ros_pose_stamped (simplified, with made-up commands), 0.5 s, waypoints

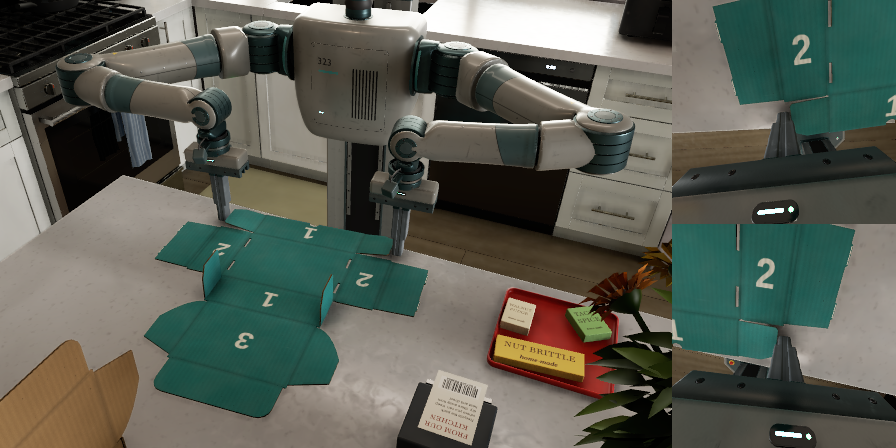R 432 -200 15, 0 2 -100, -1 -100 -2, 0. L 435 204 15, 0 -2 -100, -1 -100 2, 0. Base. Camera 1457 385 808, -78 -24 -58, -30 95 1
right_pose: {position: {x: 0.4319, y: -0.2001, z: 0.0150}, orientation: {x: -1.000, y: 0.005, z: 0.000, w: 0.008}}
right_gripper: {position: 0.0000}
left_pose: {position: {x: 0.4348, y: 0.2044, z: 0.0148}, orientation: {x: 1.000, y: -0.003, z: 0.001, w: 0.009}}
left_gripper: {position: 0.0000}
base: {forward: 0.0000, left: 0.0000, turn_left: 0.000}

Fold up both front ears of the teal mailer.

right_pose: {position: {x: 0.4320, y: -0.1827, z: 0.0413}, orientation: {x: -0.999, y: 0.004, z: -0.001, w: 0.050}}
left_pose: {position: {x: 0.4345, y: 0.1870, z: 0.0405}, orientation: {x: 0.999, y: -0.003, z: 0.001, w: 0.053}}
left_gripper: {position: 0.0005}
base: {forward: 0.0001, left: 0.0001, turn_left: 0.000}
